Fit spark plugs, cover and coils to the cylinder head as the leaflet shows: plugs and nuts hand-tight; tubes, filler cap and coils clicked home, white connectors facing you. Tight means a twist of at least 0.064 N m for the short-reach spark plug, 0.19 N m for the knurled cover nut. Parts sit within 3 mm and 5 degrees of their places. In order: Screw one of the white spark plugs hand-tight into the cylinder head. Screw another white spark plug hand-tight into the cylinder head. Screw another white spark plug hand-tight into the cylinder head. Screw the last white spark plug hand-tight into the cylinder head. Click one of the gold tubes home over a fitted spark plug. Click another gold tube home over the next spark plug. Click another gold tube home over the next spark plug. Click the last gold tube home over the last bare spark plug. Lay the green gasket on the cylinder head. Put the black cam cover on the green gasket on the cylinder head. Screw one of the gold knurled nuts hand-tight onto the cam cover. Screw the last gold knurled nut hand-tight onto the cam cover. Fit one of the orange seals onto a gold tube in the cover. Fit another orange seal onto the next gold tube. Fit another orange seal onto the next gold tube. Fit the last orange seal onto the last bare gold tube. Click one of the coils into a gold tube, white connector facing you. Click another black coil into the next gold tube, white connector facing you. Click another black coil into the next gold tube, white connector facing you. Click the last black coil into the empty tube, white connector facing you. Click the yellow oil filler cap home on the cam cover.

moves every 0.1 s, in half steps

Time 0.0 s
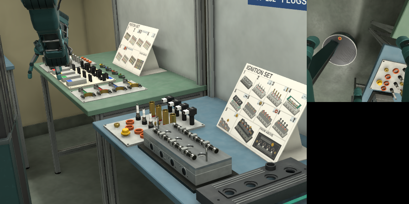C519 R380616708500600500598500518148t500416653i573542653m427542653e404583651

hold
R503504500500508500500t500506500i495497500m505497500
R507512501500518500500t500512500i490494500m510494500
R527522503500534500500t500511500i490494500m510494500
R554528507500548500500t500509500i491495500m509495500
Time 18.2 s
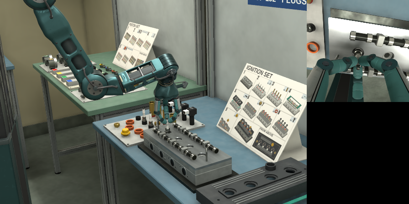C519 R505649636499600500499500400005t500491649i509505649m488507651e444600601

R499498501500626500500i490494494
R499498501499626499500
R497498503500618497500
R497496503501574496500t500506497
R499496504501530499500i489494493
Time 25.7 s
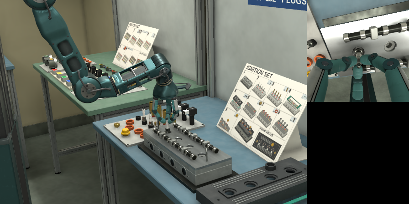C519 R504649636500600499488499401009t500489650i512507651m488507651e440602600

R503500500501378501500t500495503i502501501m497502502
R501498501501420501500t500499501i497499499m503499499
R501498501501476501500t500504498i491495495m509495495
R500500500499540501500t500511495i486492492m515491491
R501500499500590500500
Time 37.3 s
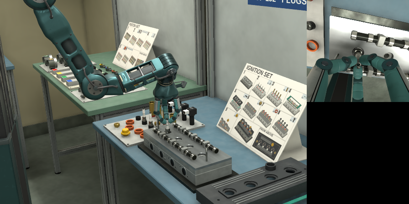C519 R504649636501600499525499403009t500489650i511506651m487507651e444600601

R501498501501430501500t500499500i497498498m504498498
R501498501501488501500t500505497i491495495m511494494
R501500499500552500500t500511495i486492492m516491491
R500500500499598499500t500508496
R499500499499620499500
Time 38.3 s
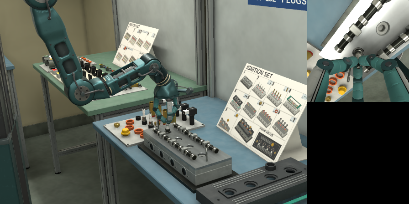C519 R505649635500600500422500438005t500491649i509505650m488507651e431604600

hold
Ri488493492
R499500501500500500500
Rm514493492
hold
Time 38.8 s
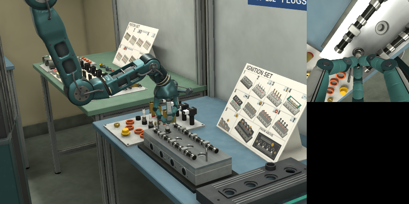C519 R505649635500600500421500439005t500491649i509505650m488507651e431604600

hold
R499498504500494500500t500504498i489494494m512494493
R497498506500482500500t500502499i495498497m505497497
R496498504499442501500t500499500i501500500m499500500
R497500503499402501500
R499500501500380500500
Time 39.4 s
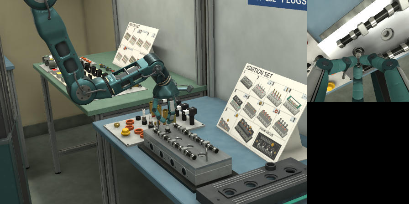C519 R505649636500600499449499414008t500490649i511506651m488507651e434603600

R501500501501374501500i498499499
R501500501501374501500
R501500501501384501500t500494503i502501501m500500501
R500498500500430500500t500498502i497498499m504498499
R500498500500488500500t500504498i491495495m510494494
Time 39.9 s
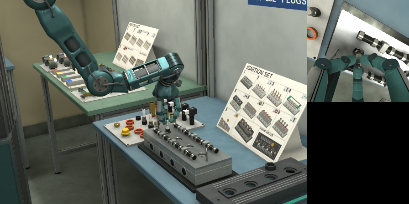C519 R505649636500600500543500410012t500486651i511506651m487508652e449598602

R500500500499552501500t500511495i486492492m515491491
R500500500500598500500
R500500500500620500500t500506497
R497498500500626500500m514492491
R497498500499626499500
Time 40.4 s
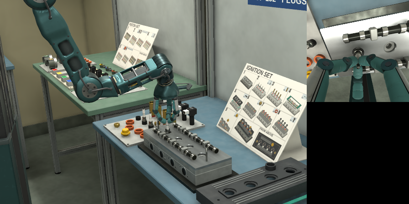C519 R505649635499600500466499406005t500491650i509505650m488507651e437602600

R497498503500616497500t500504498i491495495m510494494
R499498504501572496500t500502499i497498498m503498498
R497498503501514499500t500499500i500500499m499500500
R497500503500450500500i500500499
R499502501499404501500
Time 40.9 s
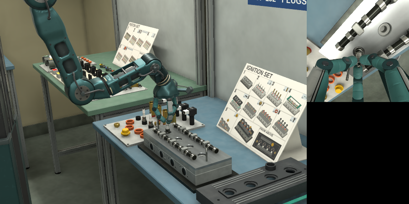C519 R505649636499600500433500425009t500489650i511507651m488507651e433604600

R500500500500380500500i498499499
R501500501500374500500
R501500501500374500500i497498499m501500500
R501498501501384501500t500495503i503502502m500500502
R501498501501430501500t500499501i498499500m503498499
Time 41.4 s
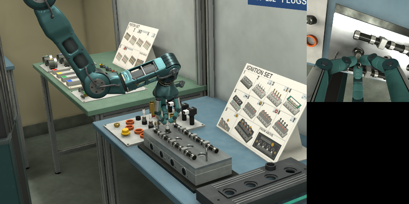C519 R504649636500600499534499406010t500488651i511506651m487507652e447598602

R501498501501488501500t500505498i492495496m510494495
R501500499500552500500t500511494i486492491m515491490
R501500499499598499500i488493492
R500500500499620499500t500508497i488493493m515491491
R497498500500626500500
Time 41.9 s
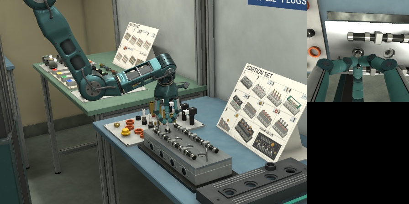C519 R505649636500600499488499401005t500491649i509505650m488507651e440601600

R497498500501626499500t500507497
R499498501500616497500t500505497i490495495m511494494
R497498503500570497500t500502499i497498498m504498498
R497498503501514499500t500499500i500500499m499500500
R497500503500450500500i500500499m499501500
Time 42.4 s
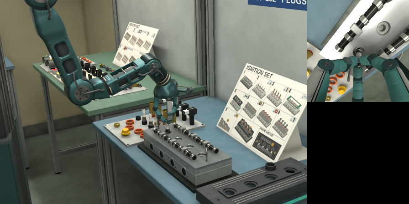C519 R505649636500600500425500434007t500491650i511506651m488507652e432604600

R497502500497402500500
R500502500500380500500
R500500500501376501500m501500499
R501498501501374501500
R501498501500384500500t500496502i503502502m501500501
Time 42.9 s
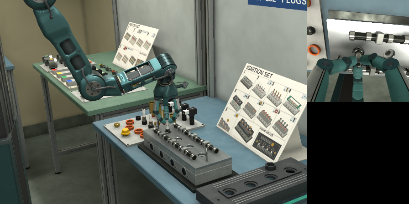C519 R504649636500600499515499401009t500490650i511507651m488507651e444600601

R501498501501430501500t500498501i501500501m501500500
R501500501501488501500t500503498i494497497m507496496
R501500499500552500500t500510495i487493492m513492492
R501500499499600499500t500510495i487492492m515491491
R500500500499622499500
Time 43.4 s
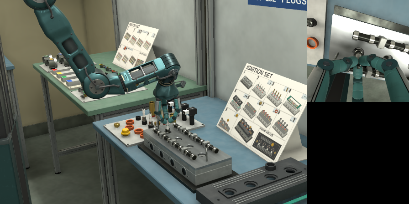C519 R505649636500600500510500400005t500491650i509505650m488507651e443600601

R499498499500624500500
R497498500500626500500
R499498501500618497500
R497498503500576497500
R497498503500530497500
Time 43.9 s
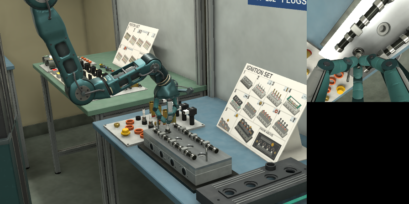C519 R505649635499600500423499437005t500492650i509505650m489506651e431604600

hold
hold
R499500501500500500500
hold
hold
hold
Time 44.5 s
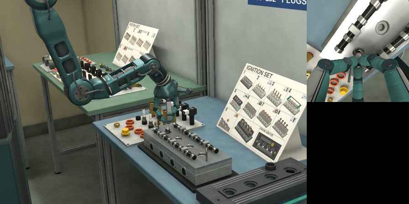C519 R505649635500600500421500439005t500492650i509505650m489507651e431604600

R497498503500494500500t500506497i490495494m512494493
R497498503500482500500t500502499i496498498m505497498
R497498503499442501500t500499500i501500500m499500500
R497500503499402501500
R499500501500380500500
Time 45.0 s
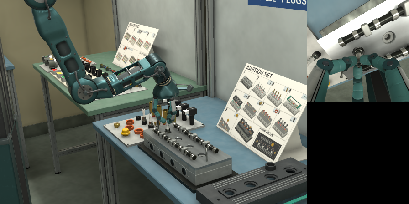C519 R504649636500600499460499409009t500490650i512507651m488507651e435603600

R500500500501376501500
R501500501501376501500
R503500500501384501500t500495502i503502501m500500501
R501498501501430501500t500498501i499500500m502499499
R500498500500486500500t500504499i493496497m508495496
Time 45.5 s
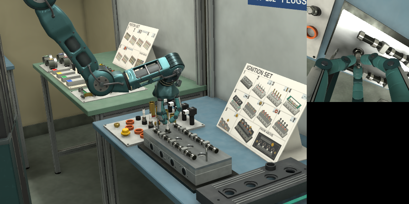C519 R504649636500600500543500410011t500488651i512507651m487508652e449598602

R500500500500552500500t500510495i487492492m515492491
R500500500500598500500t500509495i488493493m515491491
R500498500500620500500t500506497i491495495m513493493
R500498500499626499500t500507497i490494494m514492492
R497498500499628499500
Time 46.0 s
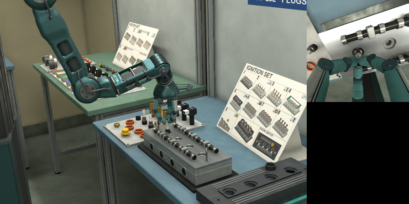C519 R505649635499600499456499410005t500491650i509505650m488507651e437603600

R499498501500616497500t500505497i492495495m511494494
R497498503503570497500t500502499i497498499m503498498
R497498503501514499500t500499500i501500500m499500500
R496500502500450500500
R497502500497404500500
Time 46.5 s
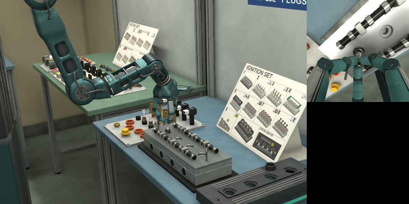C519 R504649636500600500441500419008t500490650i512507651m488507651e432604600

R500502500500380500500
R501500501500374500500i498499499
R501500501500374500500
R501498501501384501500t500496502i503502502m500500501
R501498501501432501500t500499501i499500500m502499499
